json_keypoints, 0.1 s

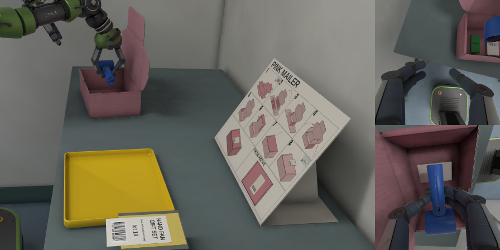R 570 -11 117, 0 0 -100, -100 0 0, 20, tips 0 -19 144, 12 19 146, -12 19 146. L 424 221 173, 50 0 -87, 0 -100 0, 45, tips 0 32 146, 12 -31 147, -12 -30 147. Base. Camera 312 -1374 584, 35 84 -43, 93 -35 9
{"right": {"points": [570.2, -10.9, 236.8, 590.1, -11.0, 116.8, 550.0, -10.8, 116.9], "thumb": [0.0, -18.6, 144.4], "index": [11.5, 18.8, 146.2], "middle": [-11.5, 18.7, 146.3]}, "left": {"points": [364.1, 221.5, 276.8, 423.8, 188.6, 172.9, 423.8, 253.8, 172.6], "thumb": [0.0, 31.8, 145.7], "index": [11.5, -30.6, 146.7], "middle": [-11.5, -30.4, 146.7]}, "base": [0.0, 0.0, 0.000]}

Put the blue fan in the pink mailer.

{"right": {"points": [573.0, -11.4, 191.0, 585.8, -11.3, 71.1, 560.5, -11.2, 71.0], "thumb": [0.0, -4.0, 138.6], "index": [11.5, 5.9, 141.6], "middle": [-11.5, 5.8, 141.5]}, "left": {"points": [364.2, 221.2, 276.8, 424.1, 188.5, 172.8, 424.0, 253.6, 172.6], "thumb": [0.0, 32.0, 145.7], "index": [11.5, -30.7, 146.6], "middle": [-11.5, -30.5, 146.6]}, "base": [0.1, 0.0, 0.000]}
